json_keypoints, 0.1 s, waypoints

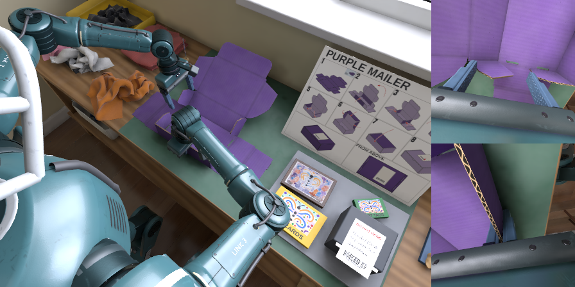R 399 88 742, 1 21 -98, -100 -3 -2, 3. L 529 213 802, 4 -11 -99, -100 0 -4, 90. Base. Camera 147 -280 1480, 38 35 -85, 63 -78 -4
{"right": {"points": [397.5, 62.3, 858.8, 410.6, 88.0, 741.8, 387.9, 87.4, 741.3]}, "left": {"points": [523.4, 226.0, 921.2, 473.7, 213.0, 799.5, 583.9, 213.5, 804.4]}, "base": [0.0, 0.0, 0.000]}

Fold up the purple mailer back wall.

{"right": {"points": [400.3, 62.6, 848.2, 411.6, 86.7, 730.8, 391.6, 86.5, 730.5]}, "left": {"points": [497.0, 225.1, 922.5, 449.9, 214.1, 802.7, 545.8, 212.0, 803.5]}, "base": [0.4, 0.6, 0.000]}
